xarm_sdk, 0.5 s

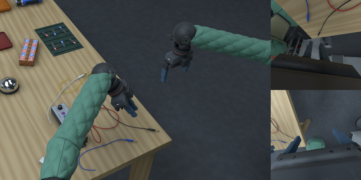R 836 -203 161, 0 0 -100, 0 -100 0, 110. L 786 41 123, -41 -45 -79, 75 -66 -1, 23. Camera 83 742 1214, 51 -50 -70, -60 -79 12
right.set_servo_cartesian([835.7, -202.6, 161.4, 179.9, 0.1, 0.0])
right.set_gripper_position(850)
left.set_servo_cartesian([786.1, 41.1, 123.3, -179.5, 37.6, 48.9])
left.set_gripper_position(179)

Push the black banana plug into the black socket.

right.set_servo_cartesian([835.5, -203.1, 161.3, 179.9, 0.1, 0.0])
left.set_servo_cartesian([747.3, -31.6, 59.9, -179.8, 30.4, 46.3])
